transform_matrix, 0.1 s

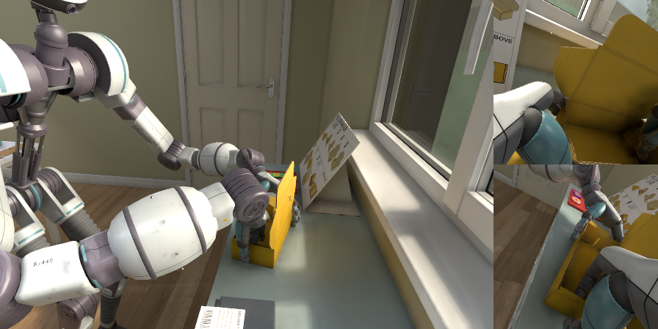R 706 -71 831, -1 -7 -100, 12 99 -7, 16, tips 23 32 150, 24 80 151, 9 55 79. L 726 109 833, 2 -82 -57, -100 -2 -2, 117, tips 22 5 153, 31 -136 149, 6 -129 153. Base. Camera 858 -682 1346, -24 89 -39, 96 27 1
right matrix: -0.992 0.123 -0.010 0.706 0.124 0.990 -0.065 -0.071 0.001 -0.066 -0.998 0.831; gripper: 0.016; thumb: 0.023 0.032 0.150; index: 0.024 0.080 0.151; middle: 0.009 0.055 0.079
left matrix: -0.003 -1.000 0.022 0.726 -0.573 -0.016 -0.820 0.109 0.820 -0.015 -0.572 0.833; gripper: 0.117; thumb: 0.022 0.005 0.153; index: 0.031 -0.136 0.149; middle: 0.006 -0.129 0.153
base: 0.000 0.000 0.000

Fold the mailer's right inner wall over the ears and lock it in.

right matrix: -0.993 0.119 -0.015 0.705 0.120 0.989 -0.085 -0.078 0.005 -0.086 -0.996 0.823; gripper: 0.000; thumb: 0.024 0.031 0.150; index: 0.026 0.062 0.146; middle: 0.009 0.055 0.080
left matrix: 0.005 -1.000 0.018 0.728 -0.570 -0.018 -0.821 0.115 0.821 -0.006 -0.570 0.835; gripper: 0.102; thumb: 0.019 -0.006 0.153; index: 0.029 -0.119 0.154; middle: 0.005 -0.123 0.154
